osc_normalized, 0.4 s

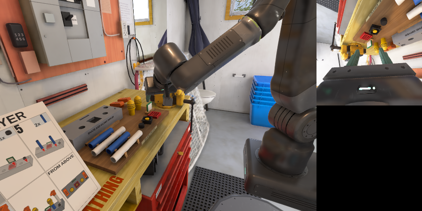R 506 87 148, 45 -52 -72, 77 64 2, 58. Base. Camera 244 637 376, 39 -83 -39, -91 -41 -3

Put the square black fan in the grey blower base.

[0.267, -0.093, -0.161, 0.054, 0.013, -0.437, -0.06, 0.000, 0.000, 0.000]
